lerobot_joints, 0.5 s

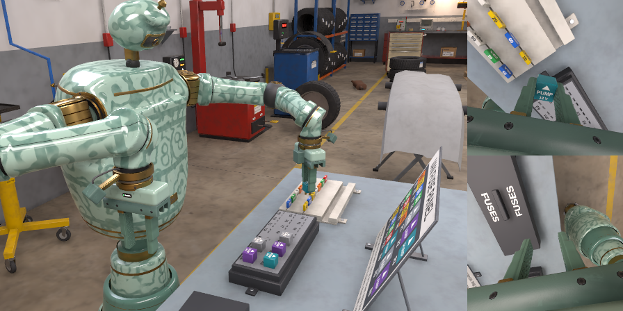R joints 111 84 -97 124 -124 117 -93, 355 -383 222, -1 0 -100, -100 -7 1, 40. L joints 85 44 -85 98 115 -107 -48, 492 221 125, 1 0 -100, 69 -73 0, 27. Torso joints 359. Base. Camera 819 -911 618, -43 84 -32, 90 45 -3
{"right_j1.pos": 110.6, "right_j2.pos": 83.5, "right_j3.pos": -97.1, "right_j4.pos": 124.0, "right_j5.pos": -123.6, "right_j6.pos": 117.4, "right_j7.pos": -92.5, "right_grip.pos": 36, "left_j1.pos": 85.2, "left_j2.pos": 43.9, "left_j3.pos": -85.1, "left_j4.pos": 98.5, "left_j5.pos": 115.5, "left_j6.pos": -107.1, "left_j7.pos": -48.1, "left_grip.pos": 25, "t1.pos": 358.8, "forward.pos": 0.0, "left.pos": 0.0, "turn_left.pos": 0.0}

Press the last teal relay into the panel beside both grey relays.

{"right_j1.pos": 110.6, "right_j2.pos": 83.5, "right_j3.pos": -97.1, "right_j4.pos": 124.0, "right_j5.pos": -123.5, "right_j6.pos": 117.4, "right_j7.pos": -92.5, "right_grip.pos": 36, "left_j1.pos": 85.6, "left_j2.pos": 28.7, "left_j3.pos": -85.9, "left_j4.pos": 98.9, "left_j5.pos": 115.8, "left_j6.pos": -109.6, "left_j7.pos": -52.9, "left_grip.pos": 0, "t1.pos": 358.8, "forward.pos": -0.1, "left.pos": 0.0, "turn_left.pos": 0.0}
